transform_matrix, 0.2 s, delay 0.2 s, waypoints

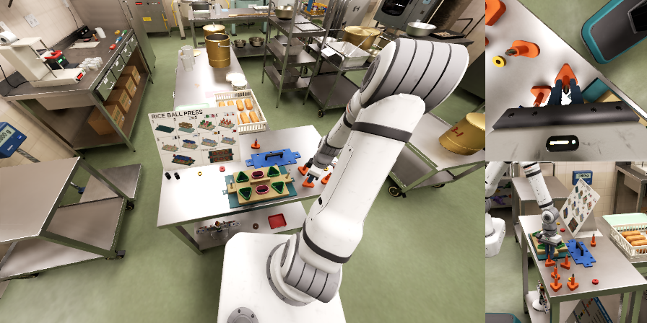R 442 -150 67, 0 0 -100, -85 53 0, 15. Camera -1 153 735, 62 3 -78, 5 -100 0
matrix: -0.530 -0.848 0.001 0.442 -0.848 0.530 0.000 -0.150 -0.001 -0.001 -1.000 0.067; gripper: 0.015

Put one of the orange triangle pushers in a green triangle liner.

matrix: -0.734 -0.679 0.003 0.429 -0.679 0.734 0.005 -0.089 -0.006 0.002 -1.000 0.101; gripper: 0.011
